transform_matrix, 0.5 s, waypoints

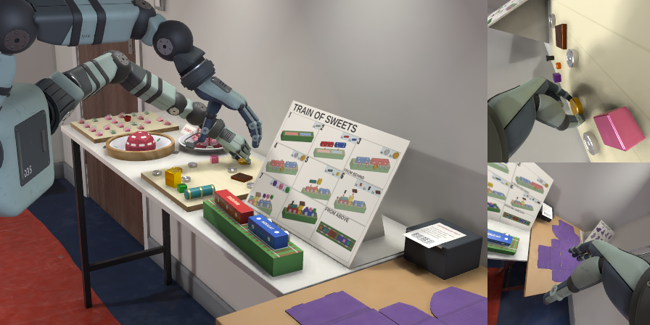R 550 -88 328, 0 0 -100, 100 0 0, 81, tips 13 -10 103, 18 89 104, 3 90 105, -11 90 102. L 476 669 27, 38 50 -78, -80 61 0, 20, tips 13 -16 104, 13 -59 105, 6 -36 60, -8 -34 53. Base. Camera 729 -1238 685, -12 94 -33, 99 13 1
right matrix: 0.000 1.000 -0.002 0.550 1.000 0.000 -0.002 -0.088 -0.002 -0.002 -1.000 0.328; gripper: 0.081; thumb: 0.013 -0.010 0.103; index: 0.018 0.089 0.104; middle: 0.003 0.090 0.105; ring: -0.011 0.090 0.102
left matrix: -0.472 -0.796 0.379 0.476 -0.618 0.605 0.502 0.669 -0.629 0.003 -0.777 0.027; gripper: 0.020; thumb: 0.013 -0.016 0.104; index: 0.013 -0.059 0.105; middle: 0.006 -0.036 0.060; ring: -0.008 -0.034 0.053
base: 0.000 0.000 0.000

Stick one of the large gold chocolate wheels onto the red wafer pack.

right matrix: 0.000 1.000 -0.001 0.550 1.000 0.000 -0.001 -0.089 -0.001 -0.001 -1.000 0.328
left matrix: -0.541 -0.776 0.324 0.481 -0.661 0.631 0.407 0.607 -0.520 0.006 -0.854 0.074; gripper: 0.005; thumb: 0.013 -0.023 0.104; index: 0.014 -0.052 0.104; middle: 0.006 -0.037 0.055; ring: -0.008 -0.034 0.050
